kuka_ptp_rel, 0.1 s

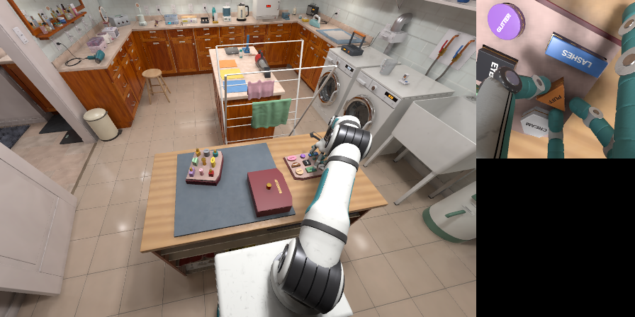R joints 38 66 56 2 61 77, 606 -423 38, -3 5 -100, -44 -90 -4, 31, tips 0 -22 145, 97 -32 142, 14 20 146, -13 19 146, -91 -30 143. Torso joints 756. Base. Camera 20 169 839, 64 -12 -76, -19 -98 0

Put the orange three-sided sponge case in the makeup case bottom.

PTP_REL {A1 -0.19, A2 -2.22, A3 1.45, A4 0.00, A5 0.75, A6 0.21}
GRIP(31.3)
SET_thumb({thumb_x 0.0, thumb_y 0.7, thumb_z 1.1})
SET_index({index_x 7.4, index_y -2.2, index_z -5.0})
SET_ring({ring_x -0.3, ring_y 0.1, ring_z 1.0})
SET_little({little_x -7.2, little_y -2.2, little_z -3.9})
